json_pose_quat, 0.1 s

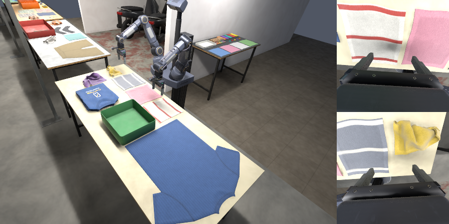R 440 -322 166, 0 1 -100, 0 -100 -1, 110. L 462 326 147, 0 0 -100, 0 -100 0, 110. Base. Camera 1314 1367 1045, -53 -55 -64, -76 65 8
{"right": {"position": [0.440, -0.322, 0.166], "rotation": [0.003, -1.000, 0.000, -0.001], "gripper": 0.110}, "left": {"position": [0.462, 0.326, 0.147], "rotation": [0.001, -1.000, 0.000, 0.001], "gripper": 0.110}, "base": [0.000, 0.000, 0.000]}

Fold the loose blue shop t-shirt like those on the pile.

{"right": {"rotation": [0.002, -1.000, 0.000, -0.001]}, "left": {"position": [0.462, 0.327, 0.146], "rotation": [0.000, -1.000, 0.000, 0.001]}, "base": [-0.002, 0.017, 0.000]}
